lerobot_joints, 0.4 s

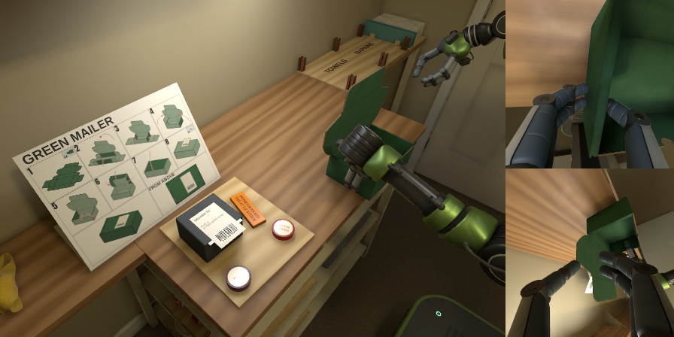R joints 18 7 127 21 -82 -144, 552 -244 230, 35 58 -74, -86 52 0, 27, tips 0 -23 145, 12 22 146, -12 21 146. L joints -2 9 96 50 -95 98, 535 95 40, 11 -16 -98, -2 -99 16, 5, tips 0 13 144, 12 -9 145, -12 -9 145. Torso joints 662. Base. Camera 296 795 720, 49 -54 -68, -74 -68 1
{"right_j1.pos": 17.9, "right_j2.pos": 6.8, "right_j3.pos": 126.7, "right_j4.pos": 20.9, "right_j5.pos": -81.5, "right_j6.pos": -143.9, "right_grip.pos": 21, "right_thumb_x.pos": 0.0, "right_thumb_y.pos": -22.5, "right_thumb_z.pos": 145.0, "right_index_x.pos": 11.5, "right_index_y.pos": 21.7, "right_index_z.pos": 146.4, "right_middle_x.pos": -11.5, "right_middle_y.pos": 21.4, "right_middle_z.pos": 146.1, "left_j1.pos": -1.9, "left_j2.pos": 9.2, "left_j3.pos": 96.0, "left_j4.pos": 49.7, "left_j5.pos": -94.6, "left_j6.pos": 98.3, "left_grip.pos": 4, "left_thumb_x.pos": 0.0, "left_thumb_y.pos": 12.7, "left_thumb_z.pos": 144.1, "left_index_x.pos": 11.5, "left_index_y.pos": -8.7, "left_index_z.pos": 145.1, "left_middle_x.pos": -11.5, "left_middle_y.pos": -9.4, "left_middle_z.pos": 145.2, "t1.pos": 662.4, "forward.pos": 0.0, "left.pos": 0.0, "turn_left.pos": 0.0}

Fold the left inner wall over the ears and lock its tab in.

{"right_j1.pos": 18.2, "right_j2.pos": 6.6, "right_j3.pos": 127.1, "right_j4.pos": 21.2, "right_j5.pos": -81.7, "right_j6.pos": -144.1, "right_grip.pos": 21, "right_thumb_x.pos": 0.0, "right_thumb_y.pos": -23.1, "right_thumb_z.pos": 145.1, "right_index_x.pos": 11.5, "right_index_y.pos": 21.8, "right_index_z.pos": 146.4, "right_middle_x.pos": -11.5, "right_middle_y.pos": 21.5, "right_middle_z.pos": 146.1, "left_j1.pos": -2.0, "left_j2.pos": 8.9, "left_j3.pos": 96.8, "left_j4.pos": 49.8, "left_j5.pos": -94.6, "left_j6.pos": 98.6, "left_grip.pos": 0, "left_thumb_x.pos": 0.0, "left_thumb_y.pos": -5.3, "left_thumb_z.pos": 134.6, "left_index_x.pos": 11.5, "left_index_y.pos": 5.8, "left_index_z.pos": 137.5, "left_middle_x.pos": -11.5, "left_middle_y.pos": 5.7, "left_middle_z.pos": 137.7, "t1.pos": 662.3, "forward.pos": 80.3, "left.pos": 47.2, "turn_left.pos": 0.2}
